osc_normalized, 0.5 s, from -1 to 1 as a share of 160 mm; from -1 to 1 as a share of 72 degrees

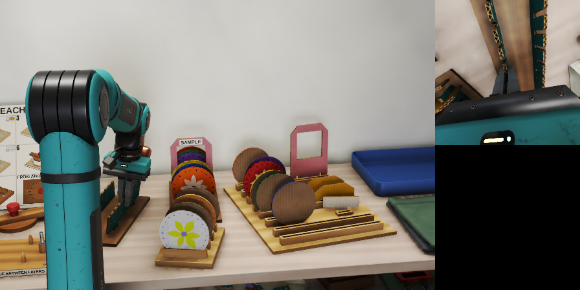R 700 -38 53, 4 14 -99, 25 96 15, 5. Camera -861 -190 716, 95 -6 -32, -7 -100 -3

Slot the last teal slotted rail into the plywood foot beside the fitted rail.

[0.003, 0.020, -0.058, -0.093, 0.027, -0.001, 0.99]
